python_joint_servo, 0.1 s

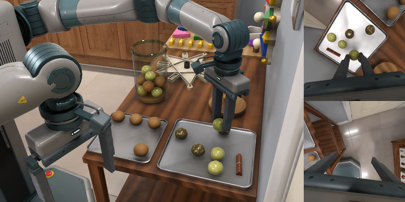R joints 102 41 -86 100 100 -99 77, 605 -222 166, 0 0 -100, -27 -96 0, 128. L joints 99 19 -100 56 100 -89 -91, 779 177 89, 0 0 -100, -80 60 0, 37. Torso joints 580. Base. Camera 925 -511 636, -39 73 -56, 90 44 -5
right.servo_j([1.773, 0.708, -1.505, 1.747, 1.754, -1.736, 1.337])
right.gripper.move(0.128)
left.servo_j([1.721, 0.332, -1.738, 0.972, 1.750, -1.551, -1.593])
left.gripper.move(0.037)
torso.move(0.580)
base.move(0.000, 0.000, 0.000)

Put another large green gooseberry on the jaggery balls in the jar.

right.servo_j([1.772, 0.708, -1.506, 1.748, 1.753, -1.735, 1.337])
left.servo_j([1.803, 0.464, -1.736, 1.202, 1.797, -1.586, -1.470])
left.gripper.move(0.035)
